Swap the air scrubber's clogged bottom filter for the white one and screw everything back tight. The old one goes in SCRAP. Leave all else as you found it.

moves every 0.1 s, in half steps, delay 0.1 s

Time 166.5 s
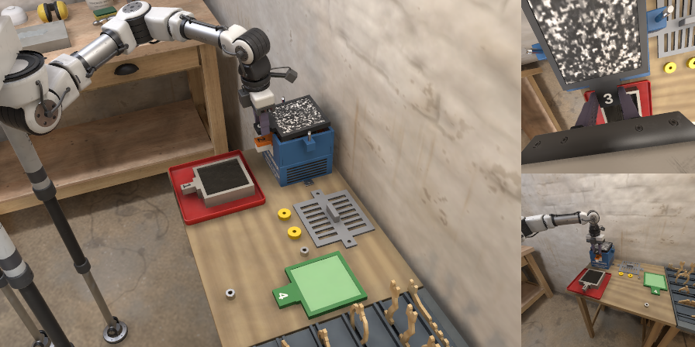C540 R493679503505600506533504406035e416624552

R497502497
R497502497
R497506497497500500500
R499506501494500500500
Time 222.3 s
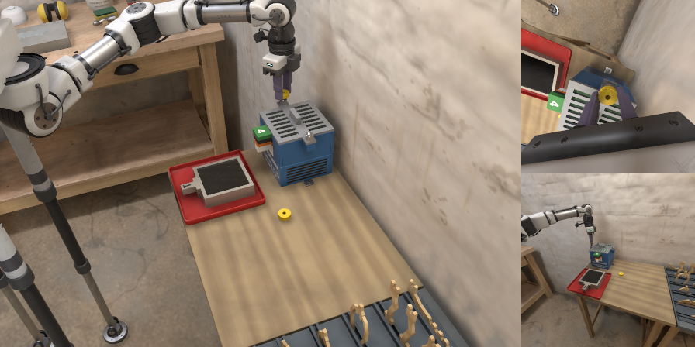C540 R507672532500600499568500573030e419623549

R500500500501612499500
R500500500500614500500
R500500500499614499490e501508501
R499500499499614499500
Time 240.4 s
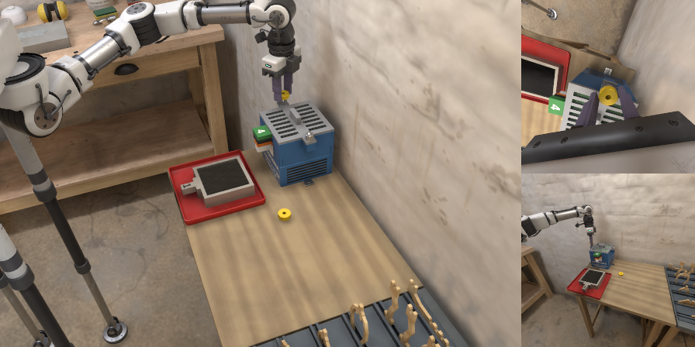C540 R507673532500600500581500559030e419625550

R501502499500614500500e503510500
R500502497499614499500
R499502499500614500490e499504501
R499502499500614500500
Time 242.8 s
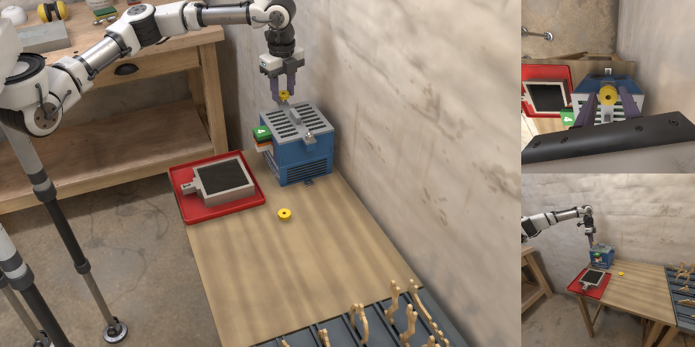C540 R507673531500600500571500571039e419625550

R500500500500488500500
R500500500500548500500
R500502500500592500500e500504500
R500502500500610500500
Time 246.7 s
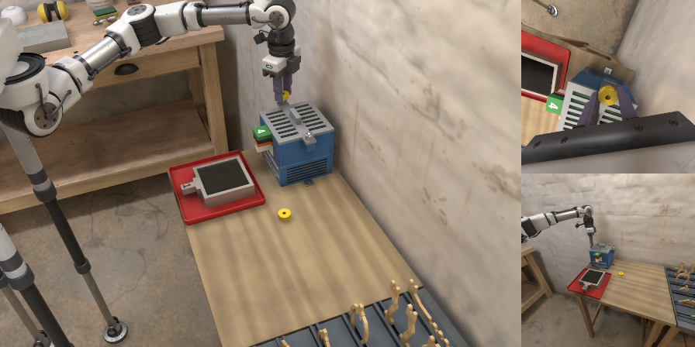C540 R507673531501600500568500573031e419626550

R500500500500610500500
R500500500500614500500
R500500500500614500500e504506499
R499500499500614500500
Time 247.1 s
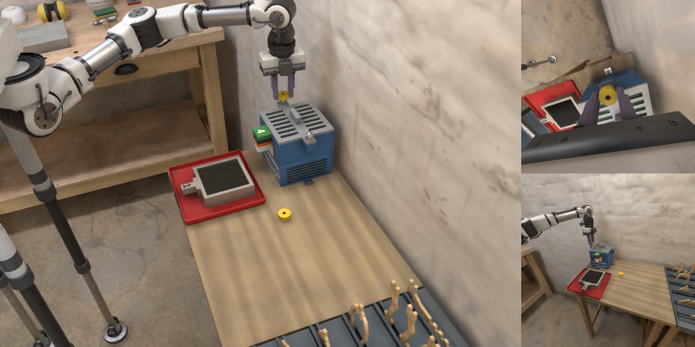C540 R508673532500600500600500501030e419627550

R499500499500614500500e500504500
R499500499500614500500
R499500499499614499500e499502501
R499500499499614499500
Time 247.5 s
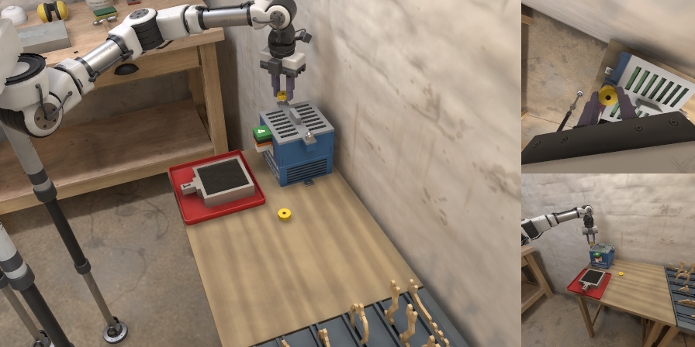C540 R508673531500600500568500426030e420628550

R499502499499614499500
R499502499499606499510e497506503
R499500499499564499509
R499500499499512499500
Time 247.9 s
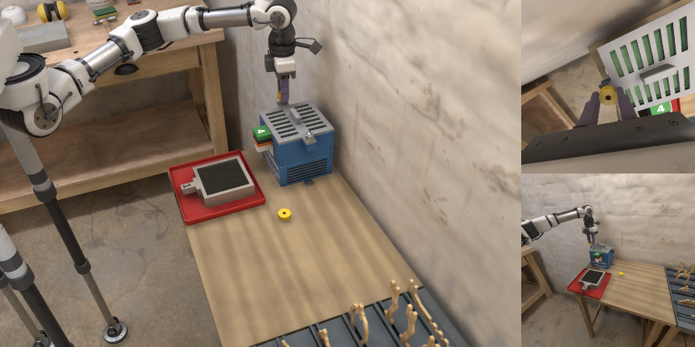C540 R508673531500600500506500400035e420628550

R500500500499454499500
R501502501500410500500
R500500500500390500500e500494500
R500500500500386500500
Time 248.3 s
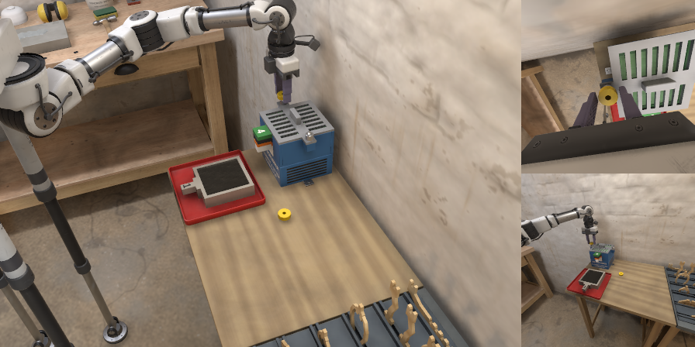C540 R508673531500600500555500417039e420629550

R499498501500386500500e496492501
R500502500499386501500
R500500500499386501500e499488499
R500500500500386500500
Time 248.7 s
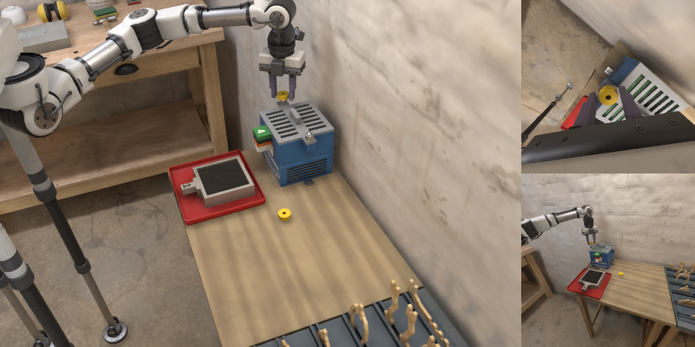C540 R507673531500600500599500485039e419627550

R500498500500386500500
R500500500500386500500e500494500
R500500500500386500500
R500500500500394500483e497490500
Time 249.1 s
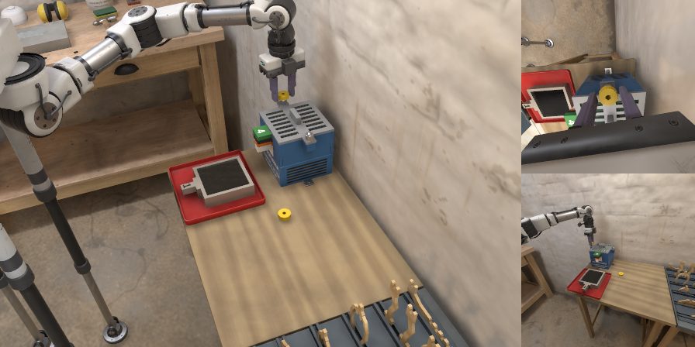C540 R507673531500600500578500563039e419626550

R500500500500436500500
R500500500500488500500
R501500499500548500500
R500500500500590500500e503506500
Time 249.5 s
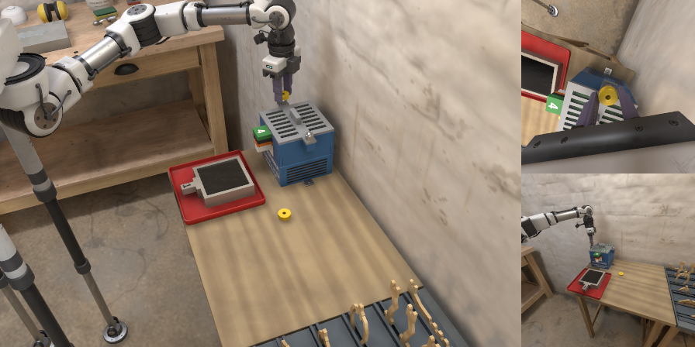C540 R507673532500600500568500573031e419625550

R500500500500610500500
R500500500500614500500e500504500
R500500500500614500500
R499500499500614500500
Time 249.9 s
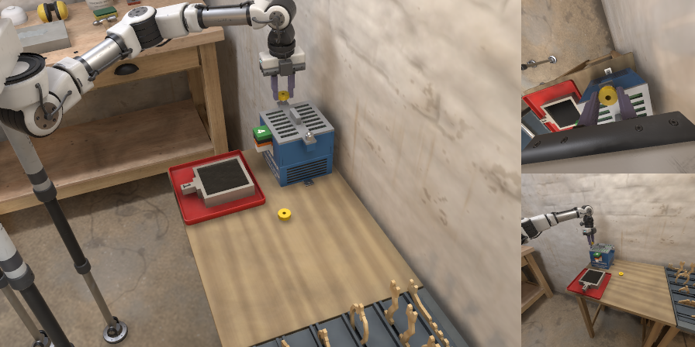C540 R508673532500600500600500491031e419627550

R499500499500616500500e499506501
R499500499499612499500
R499500501500456500500
hold
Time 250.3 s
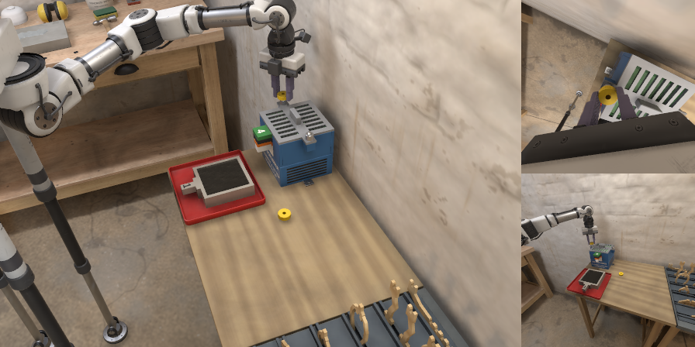C540 R507673531500600499588499452029e419628550

hold
R500500503
R500500503501502501490
R500500503501512501500
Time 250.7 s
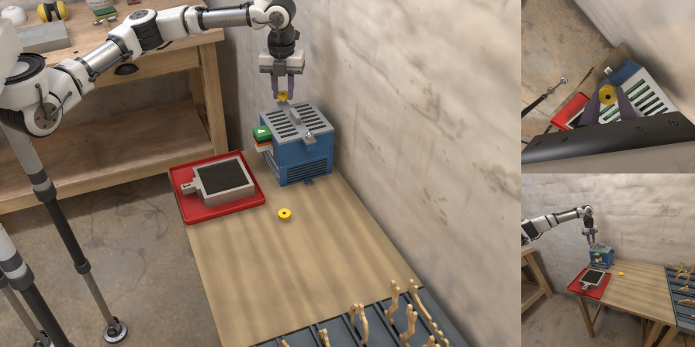C540 R507673531500600500598499479029e419628550

R500500503500532500500
R500500503500536500500e501492499
R500500503501522501500
hold
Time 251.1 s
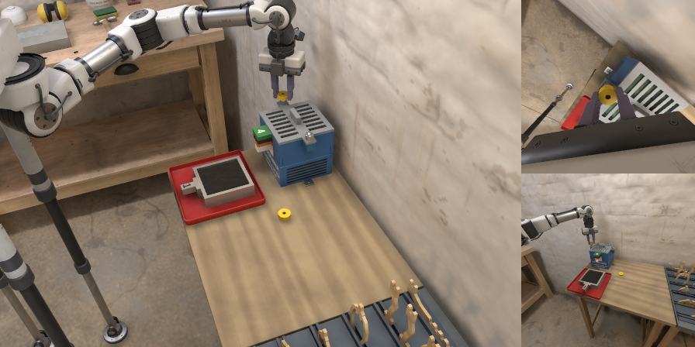C540 R507673531500600500592499462029e419628550

hold
hold
hold
R500500503500530500500
R500500503500552500500
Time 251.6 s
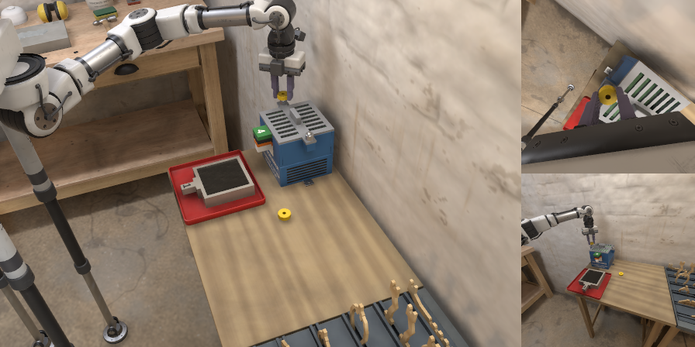C540 R507673531500600500589500455029e419628550

R500500503500540500500
R500500503500518500500
hold
hold
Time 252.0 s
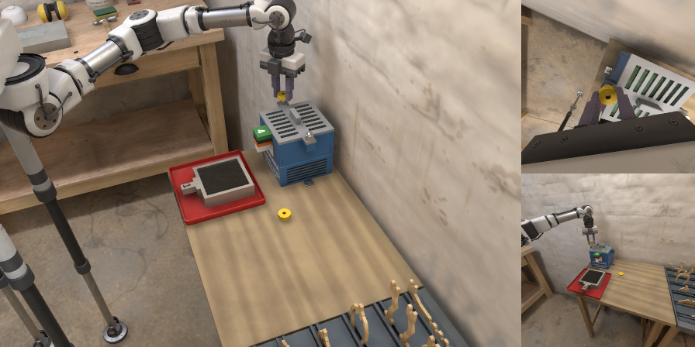C540 R507673531500600499581500441029e420629550

R501500501501514499500
R501500501501524499500
R500500503501520499500
hold
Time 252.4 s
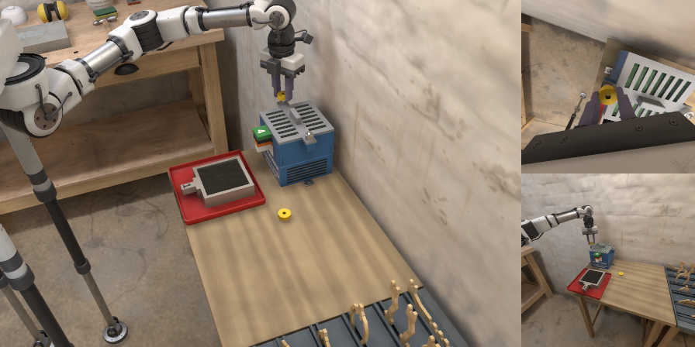C540 R507673531500600499575500434029e420629550

hold
R500500500500500500500
hold
hold
hold
R500500500500500500517
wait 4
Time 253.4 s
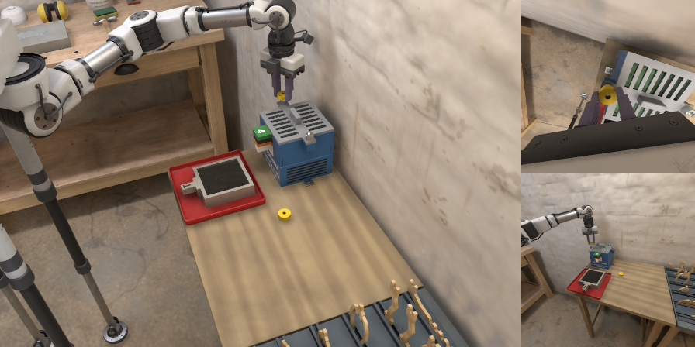C540 R507673531500600500575500434034e419629550

hold
R500498500
R501484501500504500500
R500464500
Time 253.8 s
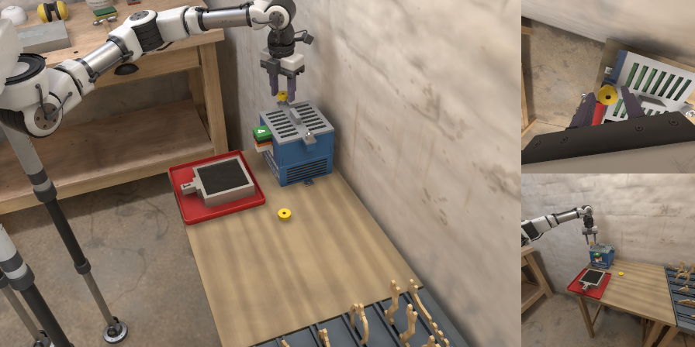C540 R507673531500600500575500433046e420629550

R499464479500506500500
R497478450501508501500
R498498422501512501500e514494486
R497510404500516500500e520496483
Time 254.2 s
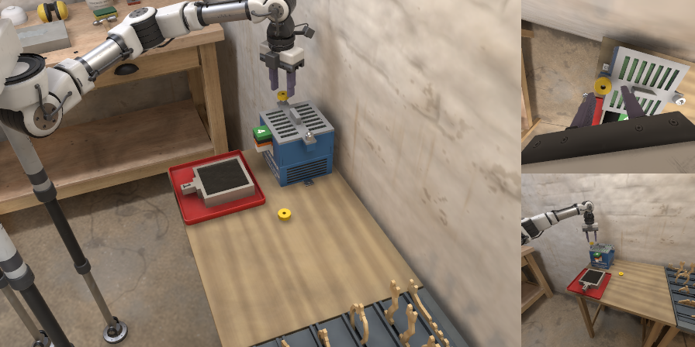C540 R507667525500600500571500429046e422626548

R495514394500518500500
R494514392500518500500
R494516392500518500500
R494516392500518500500e533504468
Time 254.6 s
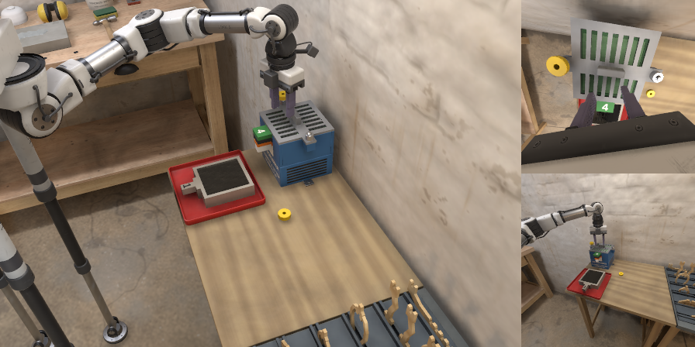C540 R506670502500600501561500421046e428628543

R495522394499518501500e533504465
R495530397499518501500e538512461
R495548408500518500500e533524465
R496564418500518500500e528528468
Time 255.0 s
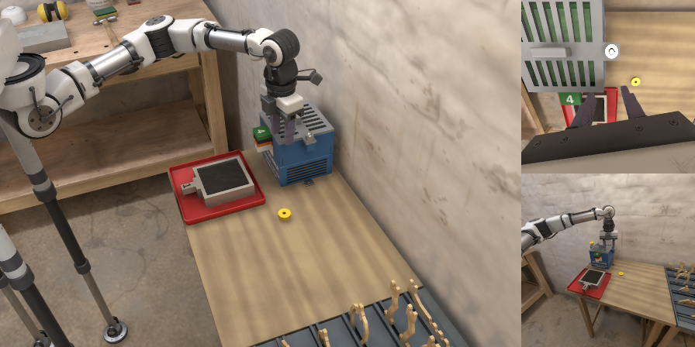C540 R505675480499600500550501413046e435630535

R497580431499520499500
R497588442499520499500
R497592450500516500500
R497592456500516500500
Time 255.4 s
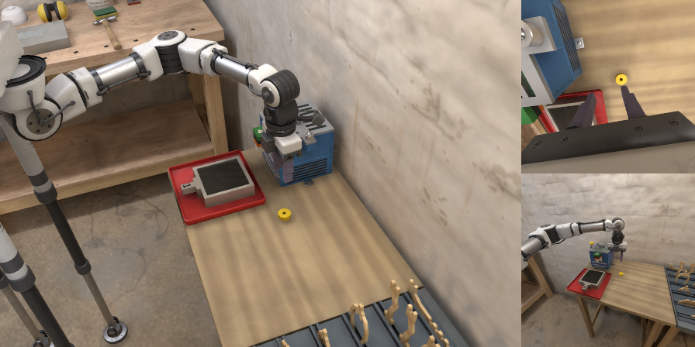C540 R504692466500600500537500407046e440640529

R496576467e510534482
R498556480500504500500e506520489
R500532492
R500518497
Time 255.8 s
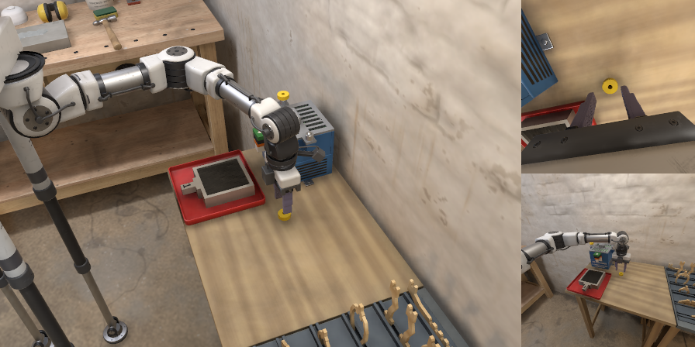C540 R503707460500600501532501405046e442646526

R501504501
hold
hold
hold
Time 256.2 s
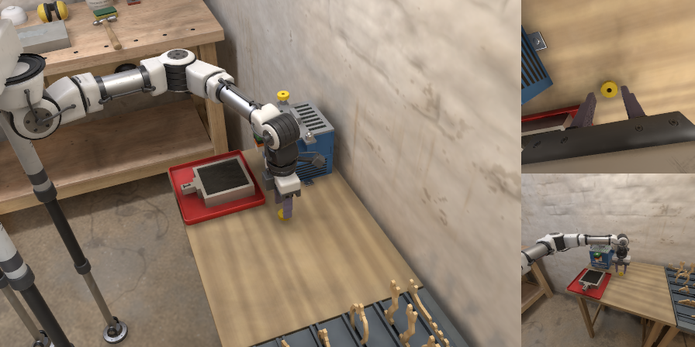C540 R503709460500600501532501405046e442646526

hold
R500520497
R502536496
R501532499
R501514499500500500474
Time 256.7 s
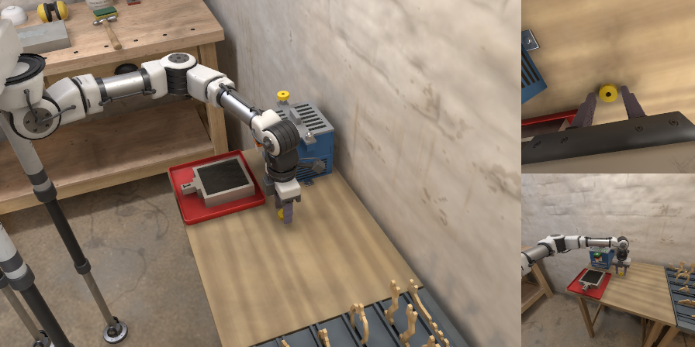C540 R504714460500600501532501405046e442649526

hold
hold
hold
hold
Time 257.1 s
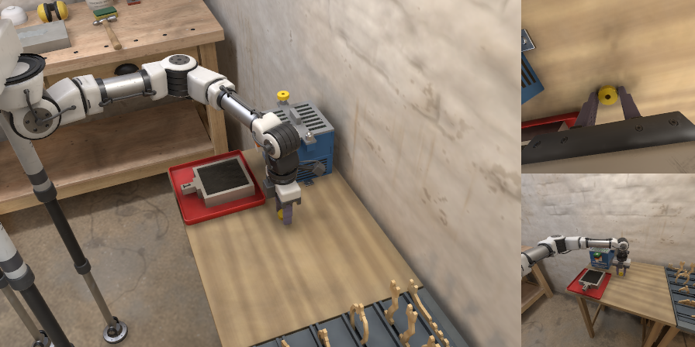C540 R504714460500600501532501405030e442649525

hold
R501496501
R501478504500496500500
R505454509500488500500e497472508
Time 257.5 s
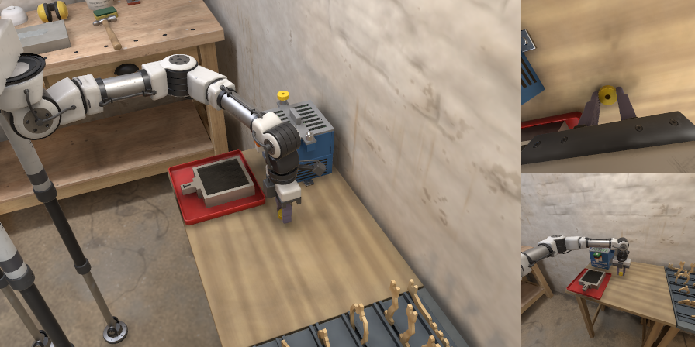C540 R504712460500600501533501406029e442648526

R511430520500454500500e498464507
R519416532500420500500e494460511
R525414540500402500500e496456510
R526418544500398500500e494458508
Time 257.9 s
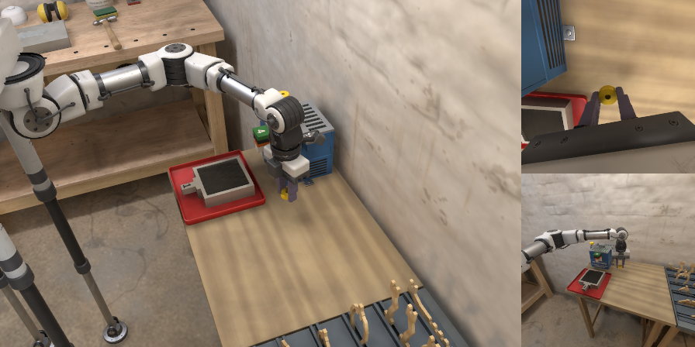C540 R507696466500600500574500432029e441640528

R529416547500398500500e494454506
R529418547500398500500e494454503
R529418547500398500500
R530420549501400501500
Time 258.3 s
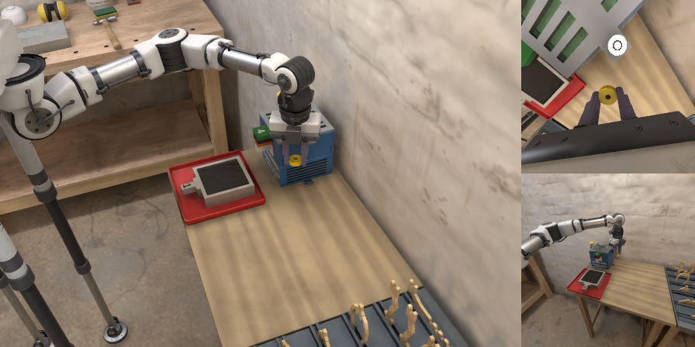C540 R514676477500600500599500510029e440630528

R534434556501400501500e497462491
R537450562501406499500e499464493
R530480552501432499500
R520504536501462499500
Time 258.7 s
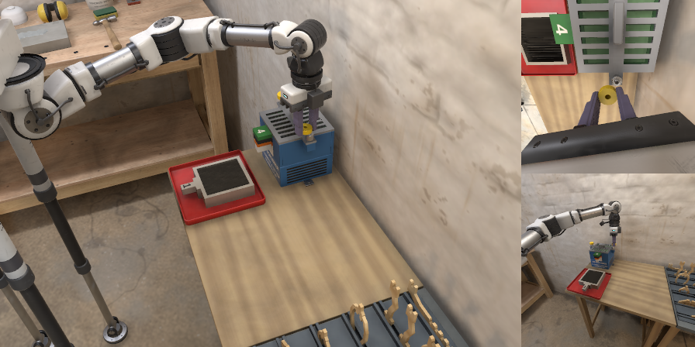C540 R521668488500600500578500563029e440624527

R511514517500484500500
R504510507
R500506500500500500500
hold
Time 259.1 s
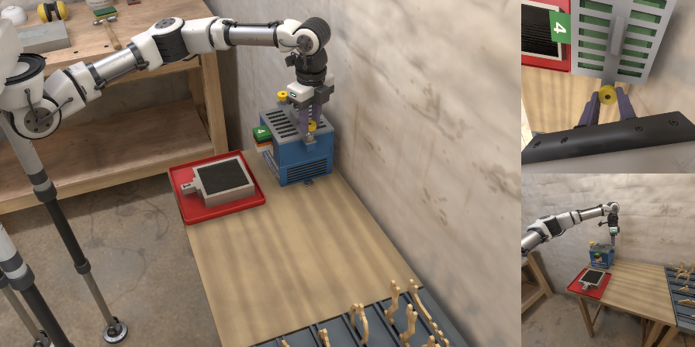C540 R522670490500600500575500566029e440625527

hold
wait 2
R500502500
R499506499
R499508499
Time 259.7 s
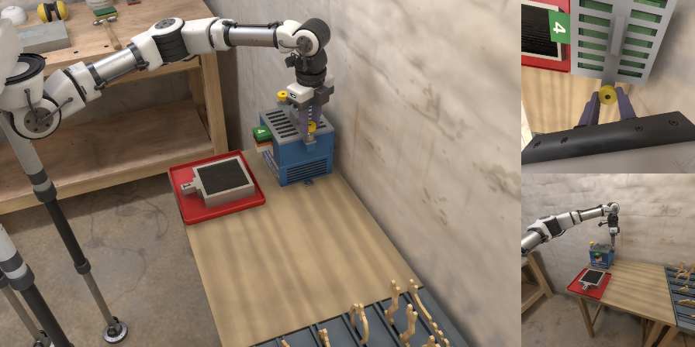C540 R522671489500600500575500566029e440626527

R500508500
R500508500
R501508499
R500500500
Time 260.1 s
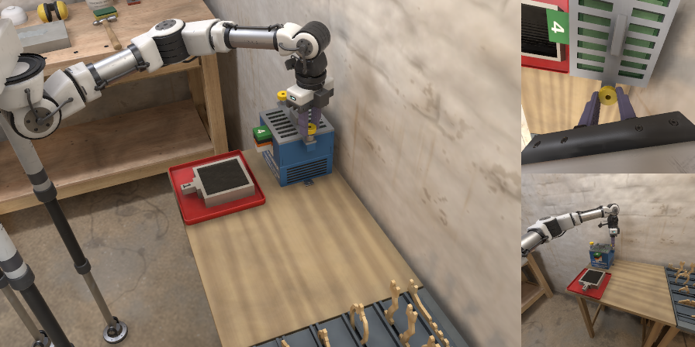C540 R522672490499600500575500566029e440627527

hold
hold
hold
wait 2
R500500497500546500500
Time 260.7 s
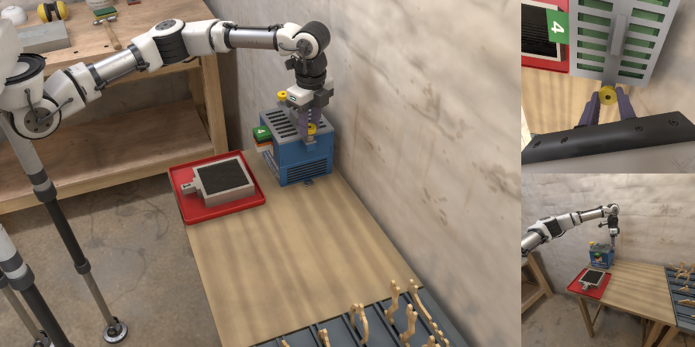C540 R522672490499600500575500566029e440627527

R500500497500592500500
R500500497499612499500e499500501
R501500499499614499500
R501500499500614500500
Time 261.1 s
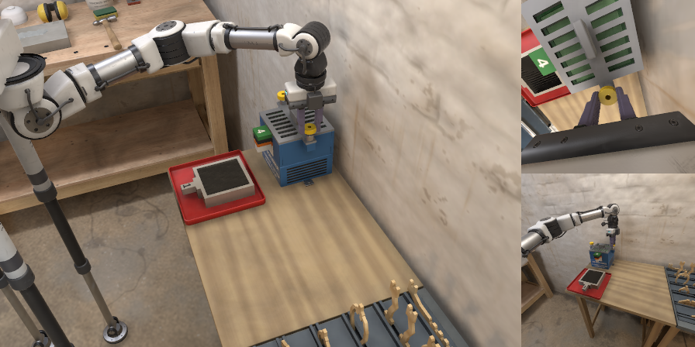C540 R522672490499600501600501499029e440627527

R501500499499614499500e501506501
R501500499497614500500
R501500499497614500500e499500501
R501502499497614500500
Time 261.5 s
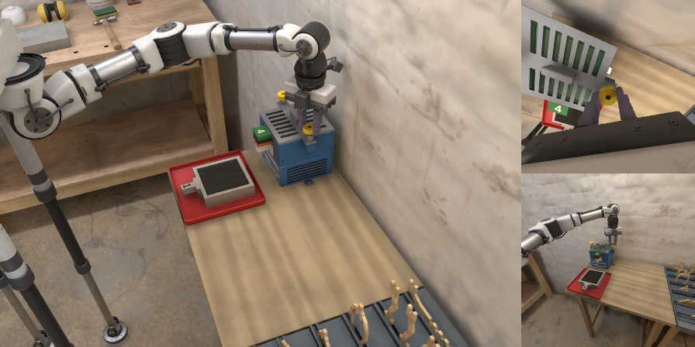C540 R522672490500600501567501425029e441628527

R501502499499614501500
R501502499499614501500e501504499
R500500497499606501500
R500498497499568501500
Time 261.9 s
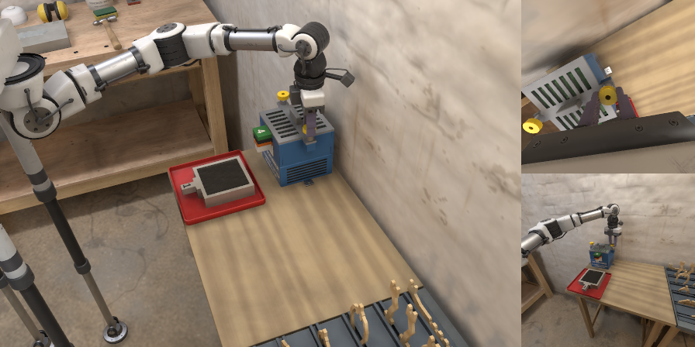C540 R521672490500600501492501400029e441629527

R500494497499526501500
hold
hold
R500496497497496503510
R500498497496486501500
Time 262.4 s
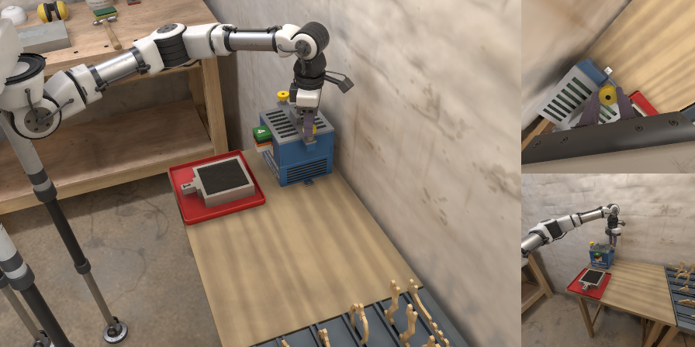C540 R521672490500600501480501402029e441629527

R500498497496448501500e501498499
R500498497497408503500
R500500500499388501500e500496500
R500502500499386501500
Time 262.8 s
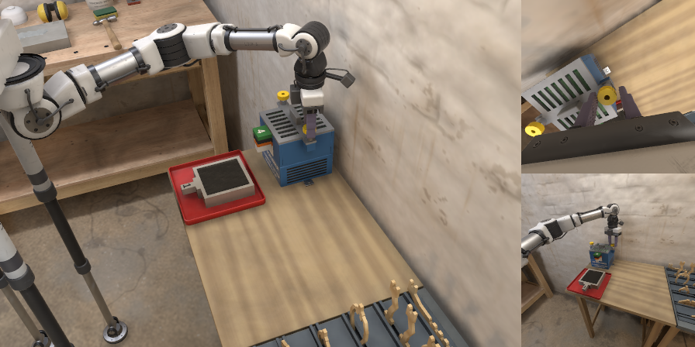C540 R522672489499600499526500403039e441629527

R500500503500388503500e496494501
R500500500501388501500
R500498500501386501500
R500500500501386501500e500498500
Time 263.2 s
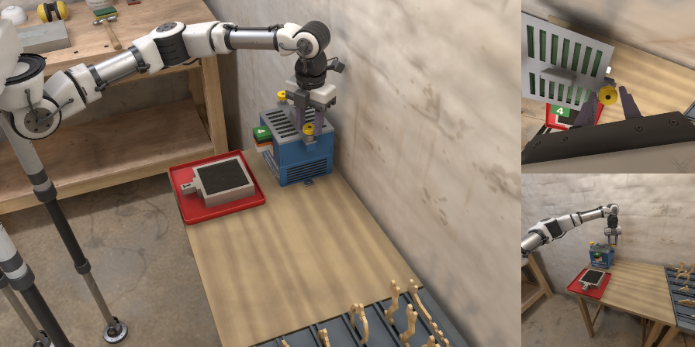C540 R521672489499600499593500463039e441628527

R500500500501386501500
R500500500500386500500e497490503
R500502500500388500500
R499500501501396501483
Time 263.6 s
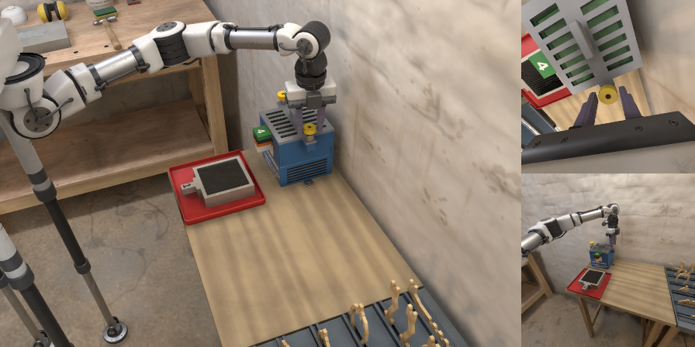C540 R522672490500600499594501534039e440627527

R499500499501436501500
R500500500500488500500
R500500500499548499500e499494501
R500500500499590499500
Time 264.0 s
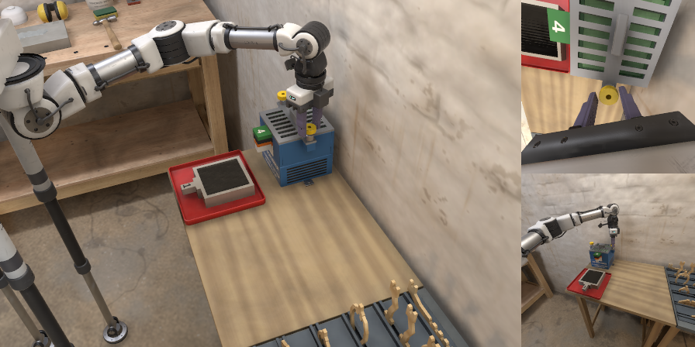C540 R522672490500600499579501562031e440627527

R499500499500610500500
R499500499499616499500e503506500
R499500499499616499500
R499500499499616499490e499500501
